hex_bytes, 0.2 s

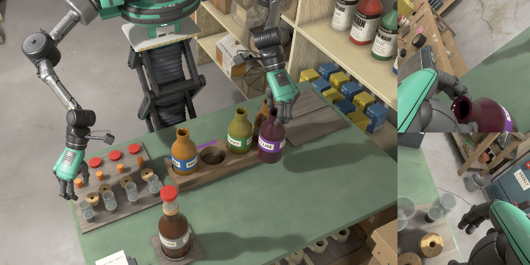R -389 960 719, -1 100 1, -41 0 -91, 48, tips 15 15 124, 24 79 125, 6 78 125, -10 40 66, -22 39 60. L 199 795 843, -1 100 1, -41 -1 91, 30, tips 15 -24 124, 24 -68 126, 6 -69 125, -10 -43 56, -22 -41 51. Base. Camera 1043, -2 71 70, 100 3 0

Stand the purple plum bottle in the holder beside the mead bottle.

8008008008008008007E5800800800800800800800800800800800800800800800A2C83D80980880B844D72800800800800800800800800800800800800800800800800800800
